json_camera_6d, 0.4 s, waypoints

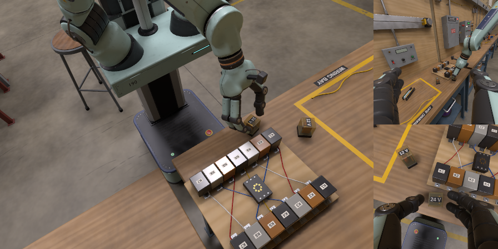R 184 -18 667, 40 74 53, -71 62 -33, 52, tips 0 -38 177, 15 36 178, -15 36 178. L 356 -426 622, -19 89 -41, -95 -6 31, 152, tips 0 92 177, 15 -91 178, -15 -91 178. Camera 1513, -13 -57 -81
{"right": {"position": [0.184, -0.018, 0.667], "rotation": [0.576, 0.250, -0.779, -0.713, 0.619, -0.329], "gripper": 0.052, "thumb": [0.000, -0.038, 0.177], "index": [0.015, 0.036, 0.178], "middle": [-0.015, 0.036, 0.178]}, "left": {"position": [0.356, -0.426, 0.622], "rotation": [-0.253, -0.449, -0.857, -0.949, -0.056, 0.310], "gripper": 0.152, "thumb": [0.000, 0.092, 0.177], "index": [0.015, -0.091, 0.178], "middle": [-0.015, -0.091, 0.178]}}

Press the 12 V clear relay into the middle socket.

{"right": {"position": [0.186, -0.047, 0.631], "rotation": [0.618, 0.218, -0.756, -0.670, 0.649, -0.360], "gripper": 0.058, "thumb": [0.000, -0.041, 0.177], "index": [0.015, 0.040, 0.178], "middle": [-0.015, 0.040, 0.178]}, "left": {"position": [0.355, -0.426, 0.622], "rotation": [-0.253, -0.448, -0.857, -0.949, -0.056, 0.310], "gripper": 0.152, "thumb": [0.000, 0.092, 0.177], "index": [0.015, -0.091, 0.178], "middle": [-0.015, -0.091, 0.178]}}
